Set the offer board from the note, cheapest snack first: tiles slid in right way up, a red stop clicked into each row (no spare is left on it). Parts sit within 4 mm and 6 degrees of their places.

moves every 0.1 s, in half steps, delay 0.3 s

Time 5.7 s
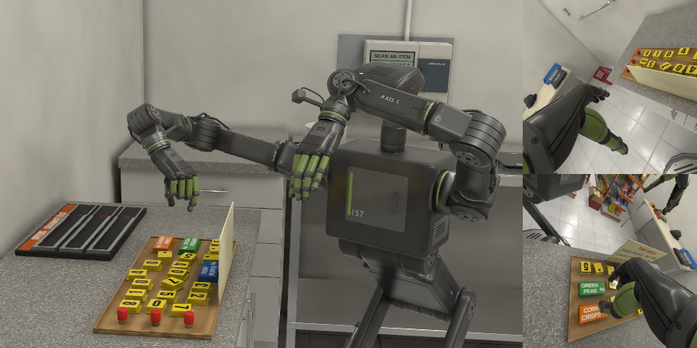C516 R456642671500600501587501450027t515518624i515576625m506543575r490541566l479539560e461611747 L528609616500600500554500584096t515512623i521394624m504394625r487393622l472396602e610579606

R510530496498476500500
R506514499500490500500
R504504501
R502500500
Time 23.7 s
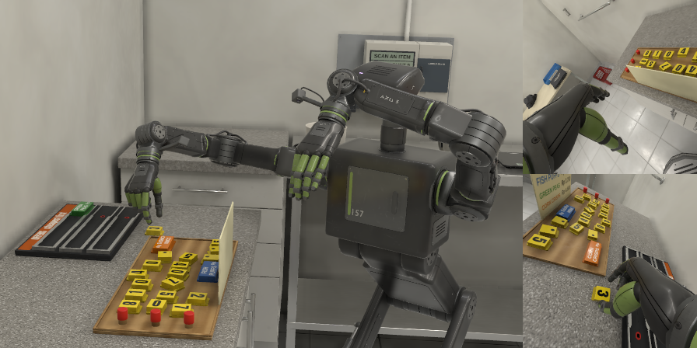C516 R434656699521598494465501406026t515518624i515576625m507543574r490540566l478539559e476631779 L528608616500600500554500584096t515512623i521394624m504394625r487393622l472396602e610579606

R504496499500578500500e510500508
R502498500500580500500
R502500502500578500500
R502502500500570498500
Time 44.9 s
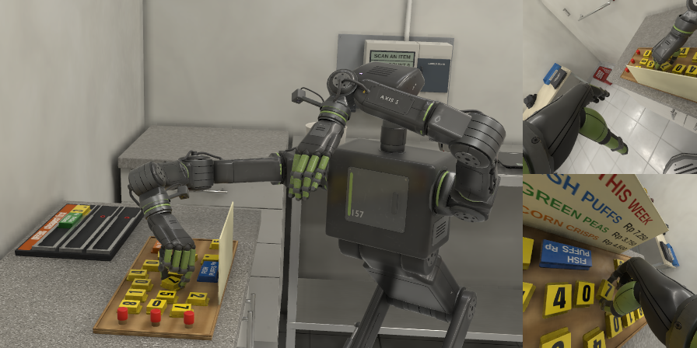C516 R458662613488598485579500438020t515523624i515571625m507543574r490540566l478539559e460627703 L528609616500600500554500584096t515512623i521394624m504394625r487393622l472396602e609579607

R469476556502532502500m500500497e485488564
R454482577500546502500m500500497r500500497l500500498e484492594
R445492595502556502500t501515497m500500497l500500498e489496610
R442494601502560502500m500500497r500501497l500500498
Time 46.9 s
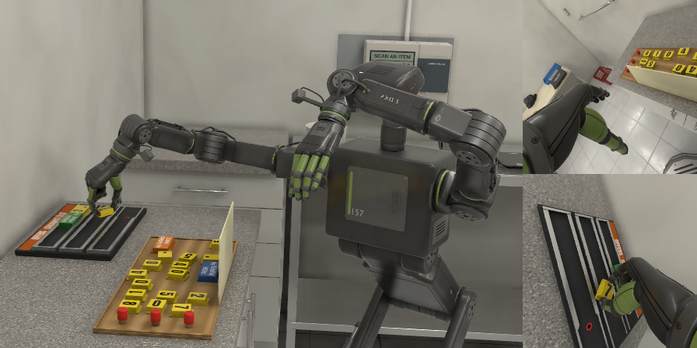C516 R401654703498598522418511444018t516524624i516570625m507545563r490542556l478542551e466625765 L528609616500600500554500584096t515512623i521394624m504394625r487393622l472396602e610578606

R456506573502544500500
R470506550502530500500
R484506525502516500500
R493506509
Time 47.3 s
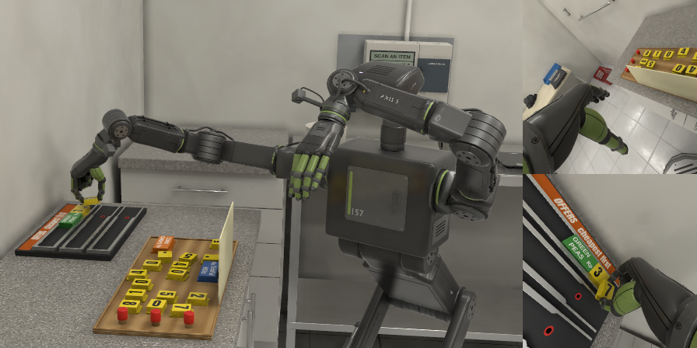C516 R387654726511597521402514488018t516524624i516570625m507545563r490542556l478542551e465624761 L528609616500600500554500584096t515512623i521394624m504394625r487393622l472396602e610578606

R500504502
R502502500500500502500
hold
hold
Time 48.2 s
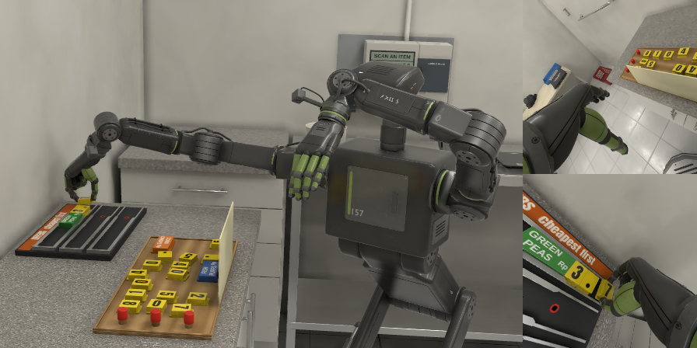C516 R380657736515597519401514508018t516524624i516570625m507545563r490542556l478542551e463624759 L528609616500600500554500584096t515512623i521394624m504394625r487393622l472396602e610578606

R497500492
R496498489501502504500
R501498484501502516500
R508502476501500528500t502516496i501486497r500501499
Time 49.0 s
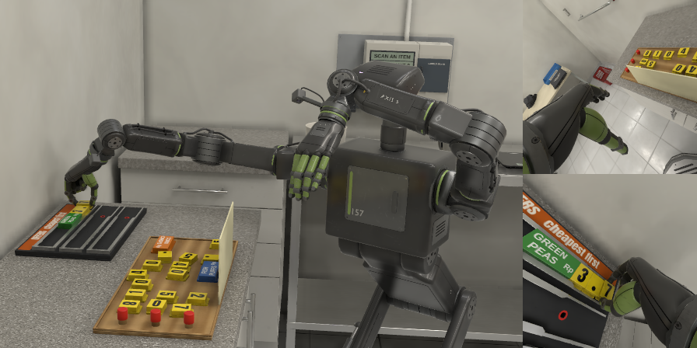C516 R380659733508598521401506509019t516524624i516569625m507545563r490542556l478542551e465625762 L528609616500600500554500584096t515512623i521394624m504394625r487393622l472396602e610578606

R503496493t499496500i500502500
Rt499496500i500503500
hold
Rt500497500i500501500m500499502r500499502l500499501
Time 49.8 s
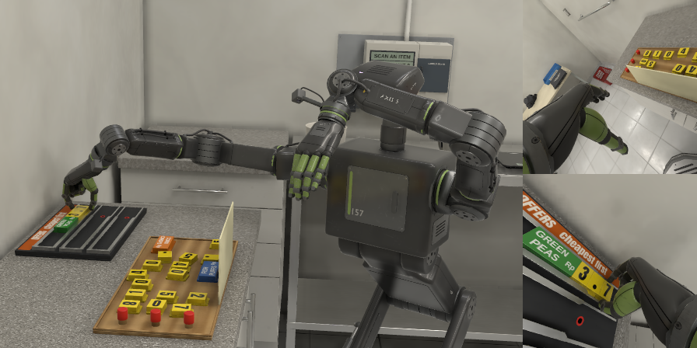C516 R380660725501598521400500509025t515519624i516574625m507545563r490542556l478542551e464626760 L528609616500600500554500584096t515512623i521394624m504394625r487393622l472396602e610578606

R521436490m499499504l500501503
R543420476m500499503r500500502
R567412464r500500502l501500502
R589410454500498500500r500500502l501500501
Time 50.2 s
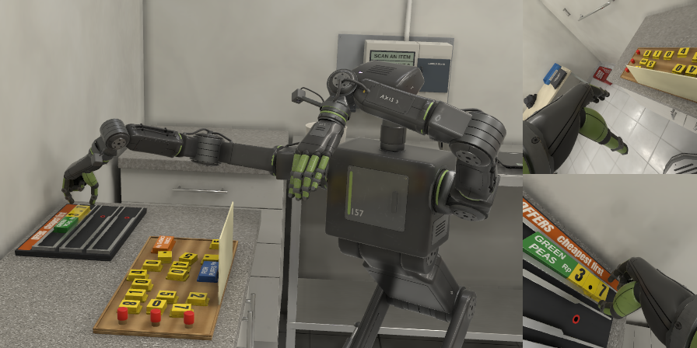C516 R381654725501598521400499509027t515518624i515575625m506544571r490541561l478539556e464625759 L528609616500600500554500584096t515512623i521394624m504394625r487393622l472396602e610578606

R597416449r500500502l501500501
R574442461r500500502l500500501
R547468476
R532480484
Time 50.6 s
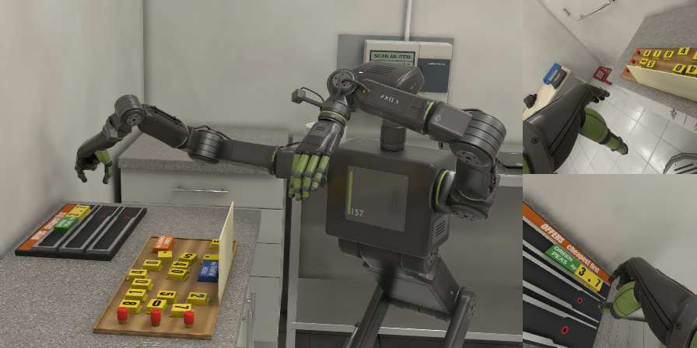C516 R394636718500598521400499508026t515518624i515575625m506543574r490541564l479540558e463623758 L528609616500600500554500584096t515512623i521394624m504394625r487393622l472396602e610578606

R528482485e502488498
R530480485e505478503
R532480484e508472509
R530480485500498500500e507468507
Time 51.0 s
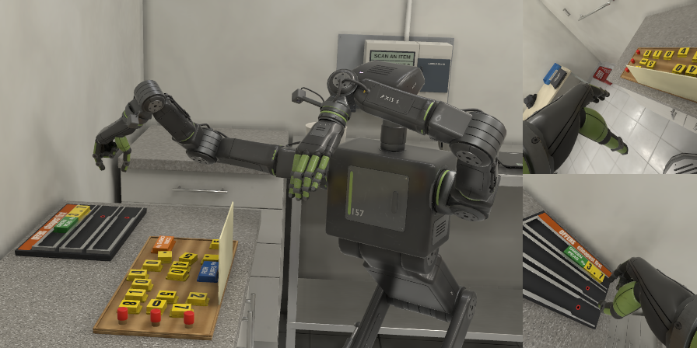C516 R406627711501598521400499508026t515518624i515575625m506543574r490541566l478540559e462622755 L528609616500600500554500584096t515512623i521394624m504394625r487393622l472396602e610578606

R532480484e510466510
R541484479e509464507
R552484473e511458506
R556486472e513456506
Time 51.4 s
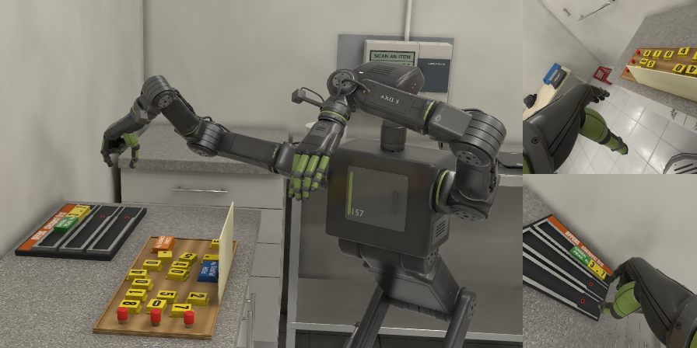C516 R412624708500598521400499507026t515518624i515575625m506543574r490541566l478540559e463615756 L528609616500600500554500584096t515512623i521394624m504394625r487393622l472396602e610578606

R562488469e515454504
R580500458500498498500e514454498
R598516446e512454490
R608538443e506464479
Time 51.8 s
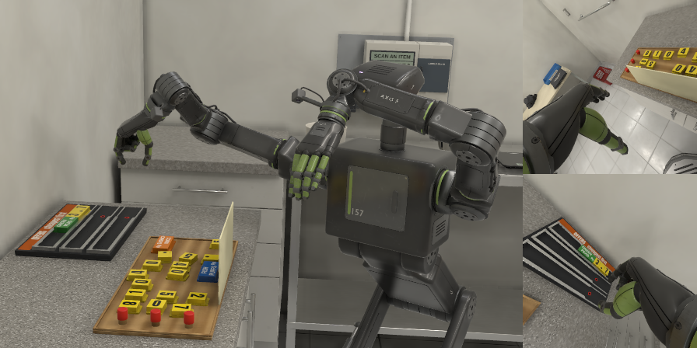C516 R421621703500598521400499507026t515518624i515575625m506543574r490541566l478540559e466606757 L528608616500600500554500584096t515512623i521394624m504394625r487393622l472396602e610578606

R609556440e496478466
R609568440500498498500e489482451
R607574439e491474439
R604574441498498498500e497466425
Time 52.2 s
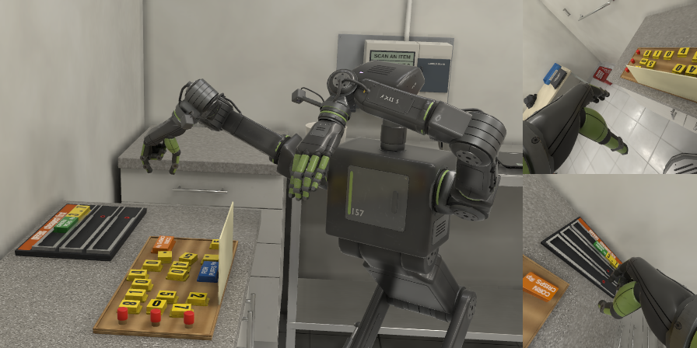C516 R442625692500598521400499506026t515518624i515575625m506543574r490541566l478540559e468597755 L528609616500600500554500584096t515512623i521394624m504394625r487393622l472396602e610578606

R596570447e502466416
R576562458e503476422
R554556470
R529544483498498498500
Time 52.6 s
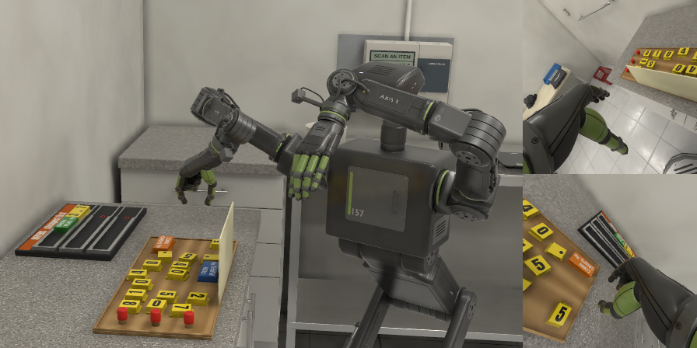C516 R465641680500598521400499505026t515518624i515575625m506543574r490541566l478540559e467590741 L528609616500600500554500584096t515512623i521394624m504394625r487393622l472396602e609578606

R513532494
R506522499
R504514499
R502506500
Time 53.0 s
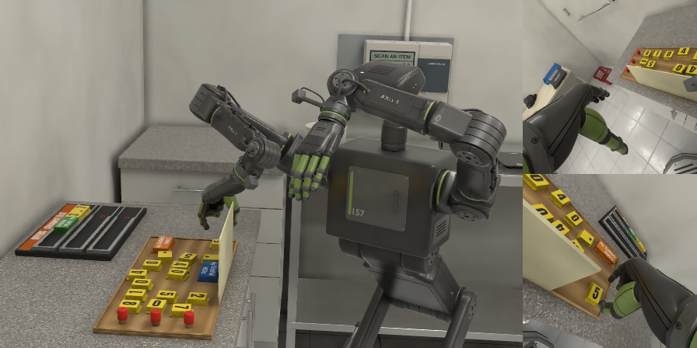C516 R478654673500598520400500505026t515518624i515575625m506543574r490541566l478540559e467587727 L528609616500600500554500584096t515512623i521394624m504394625r487393622l472396602e609578606

hold
hold
R502498500
R504502497502498500500
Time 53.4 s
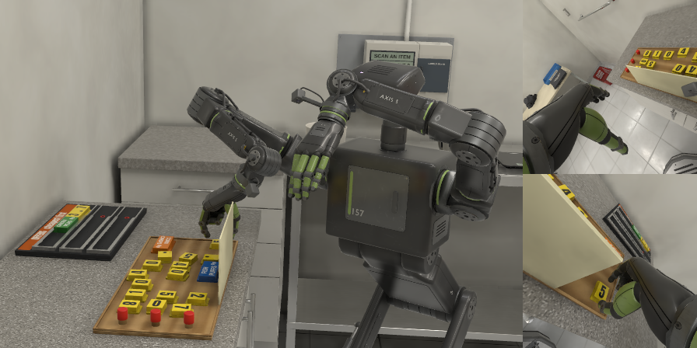C516 R478658673501598520400500504026t515518624i515575625m506543574r490541566l478540559e467588726 L528609616500600500554500584096t515512623i521394624m504394625r487393622l472396602e609578606

R506506497
R504510497
R504512499
R502512502
R502512502t499504500i500496500
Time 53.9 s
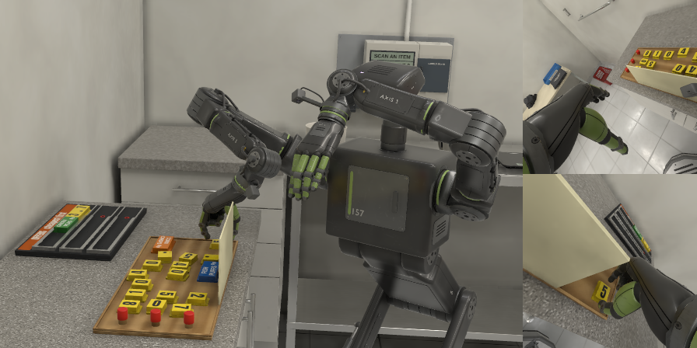C516 R478659672501598521400500503026t515518624i515575625m506543574r490541566l478540559e466588725 L528609616500600500554500584096t515512623i521394624m504394625r487393622l472396602e609578606

hold
R504502499t500504500i500495500
Rt500504500i500496500
Ri500495500
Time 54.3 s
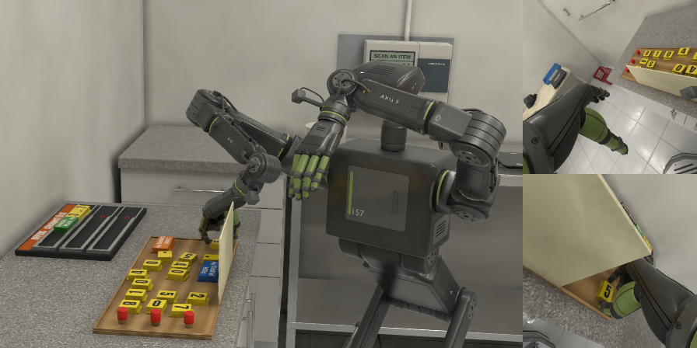C516 R478662672501598521400500503026t515518624i515575625m506543574r490541566l478540559e466590723 L528609616500600500554500584096t515512623i521394624m504394625r487393622l472396602e609578606

R502492502t501502500i501497500
R502486502t501508499i502491498m500500498r500500498l501500498
R502478502t501515497i502485496m500500497r500500497
R500474502t501516496i502484496m500500497l501500497
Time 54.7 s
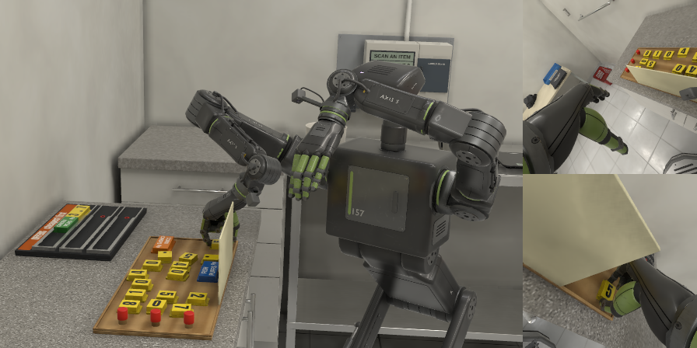C516 R478663672501598521400500503020t515522624i515571626m506543574r490541566l478540559e466590723 L528609616500600500554500584096t515512623i521394624m504394625r487393622l472396602e609578606

R488472510t501518496i502483496m500500497r500500497
R473472521500500498500m500500497r500500497l500500498e498504549
R449478535m500500497r500500497l500500498
R425484549500500498500m500500497r500500497l500500498
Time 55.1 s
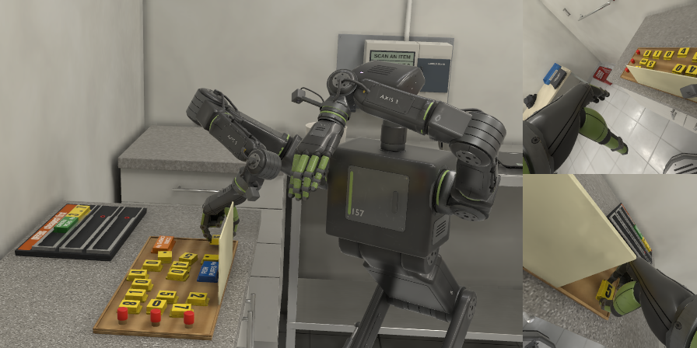C516 R478660672501598521400500503018t515523624i516569625m507543572r490540564l479540558e466589725 L528609616500600500554500584096t515512623i521394624m504394625r487393622l472396602e609578606

R409490562499502496500
R402494568499502496500t502517496m500500497r500501497l500501498
R401498570502502498500e500602583
R400498568502502498500e506600568
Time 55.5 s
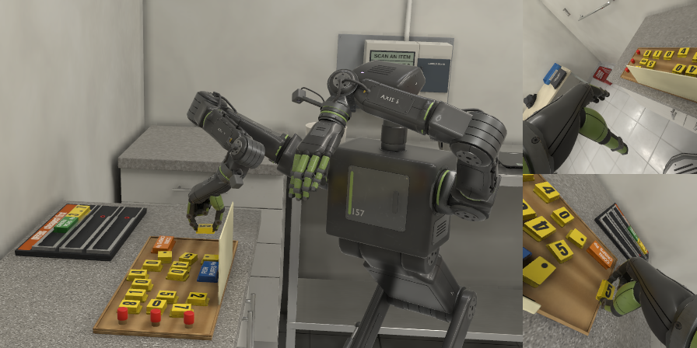C516 R469655678502598520400502503017t515524624i516569626m507543568r490540560l479540555e464595740 L528609616500600500554500584096t515512623i521394624m504394625r487393622l472396602e609578606

R398498568m500501498r499501499l500501498
R399496570500502500500
R398496568500502498500
R398496568502502498500m500501499r500501499
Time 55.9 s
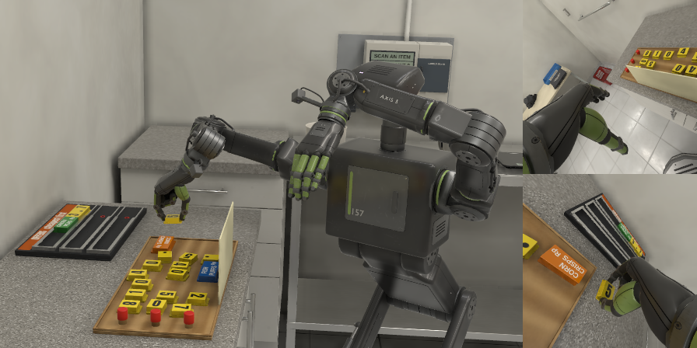C516 R444654694507598520400506505017t515524624i516569626m507543565r490541557l478541552e464616759 L528609616500600500554500584096t515512623i521394624m504394625r487393622l472396602e610578606

R398496568502502498500
R398496566500502498500
R398496566500500498500
R398496566500500500500
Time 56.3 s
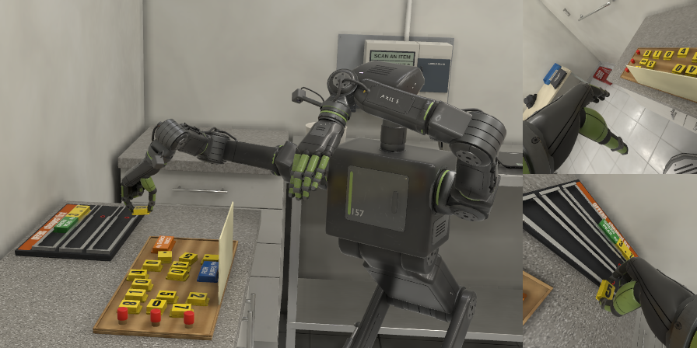C516 R424654707510598520401509506018t515524624i516569626m507544563r490542556l478541551e468626767 L528608616500600500554500584096t515512623i521394624m504394625r487393622l472396602e610578606

R401498564500502500500
R409500558500502500500
R429502545500500500500
R450504529500500500500
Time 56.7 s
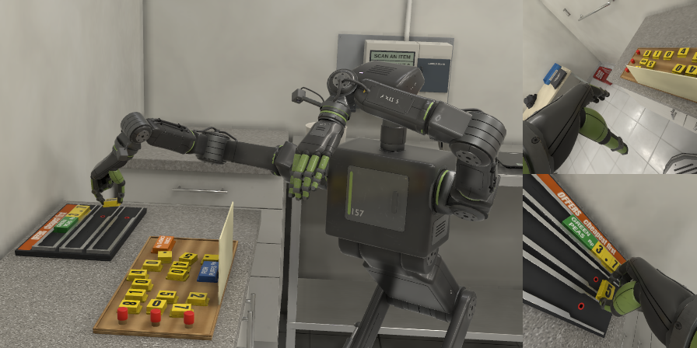C516 R401654723514597520401512507018t515524624i516569626m507545562r490542556l478541551e467625766 L528609616500600500554500584096t515512623i521394624m504394625r487393622l472396602e610578606

R472504515
R490504504
R500502500
R502500500
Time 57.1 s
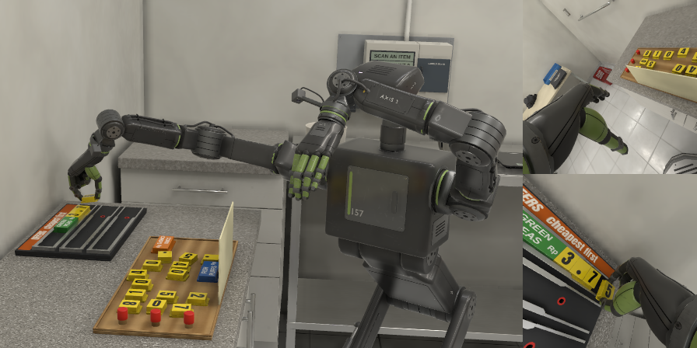C516 R382656735517597519402515508018t515524624i516569626m507545562r490542556l478541551e464620760 L528609616500600500554500584096t515512623i521394624m504394625r487393622l472396602e610578606

hold
hold
R502498500
hold
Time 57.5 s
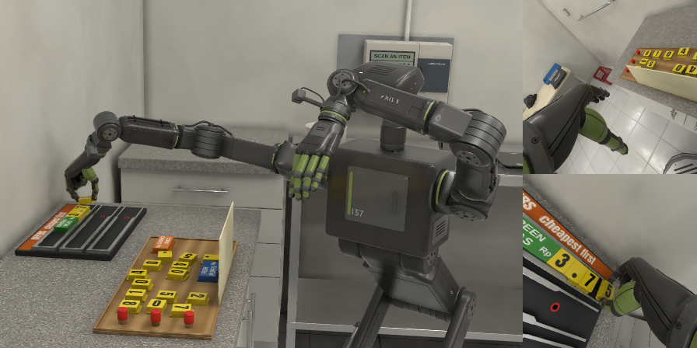C516 R381657736516597520401514508018t515524624i516569626m507545562r490542556l478541551e464620760 L528609616500600500554500584096t515512623i521394624m504394625r487393622l472396602e610578606

hold
R504496499
hold
R504498499
R504504499
R504508499500500502500
R502508498
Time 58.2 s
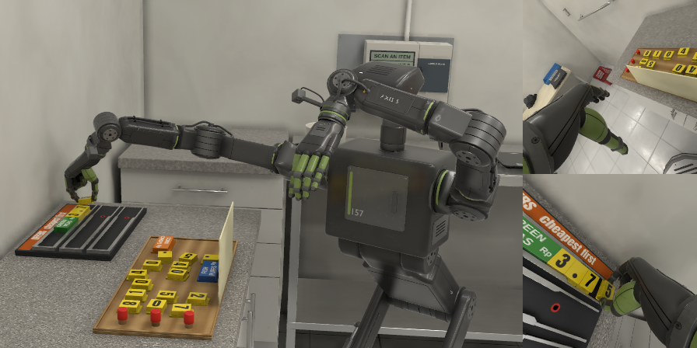C516 R381657736516597520401514508018t515524624i516569626m507545562r490542556l478541551e464620760 L528609616500600500554500584096t515512623i521394624m504394625r487393622l472396602e610578606

R501504496
R499500492
R496498489500500502500
R499500484503500516500
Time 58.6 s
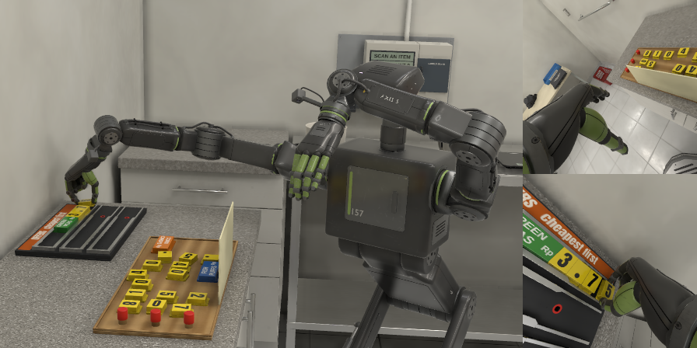C516 R381659735515597520401513508018t515524624i516569626m507545562r490542556l478541551e464621760 L528609616500600500554500584096t515512623i521394624m504394625r487393622l472396602e610578606

R506502477503500528500t503518496r500501500
R509502468499500520500
R506500462t502513497i501488497
R503498469t500504499i500496499r500499500
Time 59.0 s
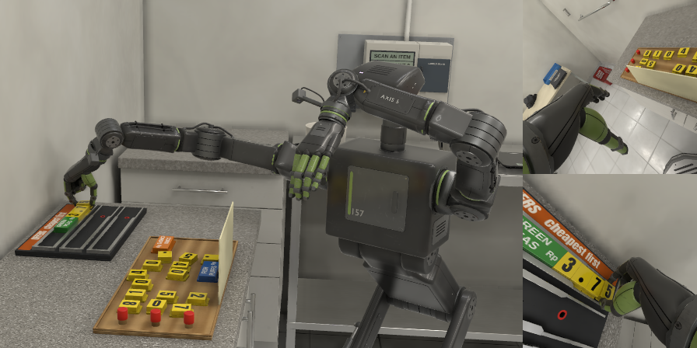C516 R380659733510597521401508508019t515523624i516568625m507545562r490542556l478541551e464621760 L528609616500600500554500584096t515512623i521394624m504394625r487393622l472396602e610578606

R501498482t500499500i500501500
R503498491t500496500i501502500
Rt500495500i501504500
R502498502t500495500i500506500m500499505r500499504l500499503
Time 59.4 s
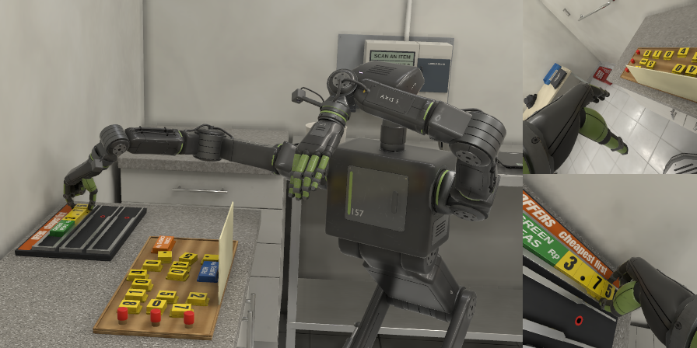C516 R380660726501598521400500508020t515523624i515570626m507545562r490543556l478541551e465622761 L528609616500600500554500584096t515512623i521394624m504394625r487393622l472396602e610578606

Rt500497500i500506500m500498507
Rt500499500i499505500m500499508r500499507l501498506
Ri500501500m500500506r500499505l501499503
R502494500t500501500i500499500m500500504r500499505
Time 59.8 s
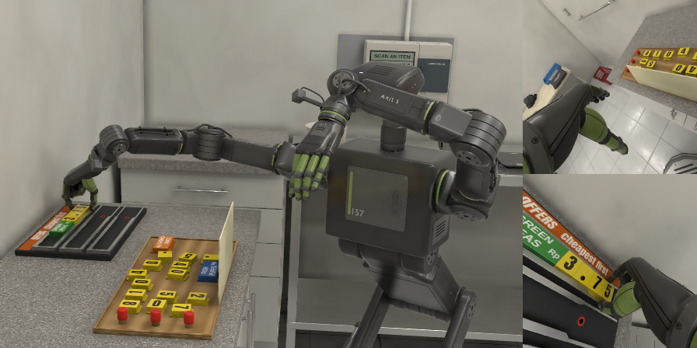C516 R380660725501598520400500508027t515517624i516575626m507544565r490541558l478541552e464621760 L528609616500600500554500584096t515512623i521394624m504394625r487393622l472396602e610578606

R504488499i500498500m500500503r500500502l500500502
R505480495r500500502
R508476488
R519476470l500500502
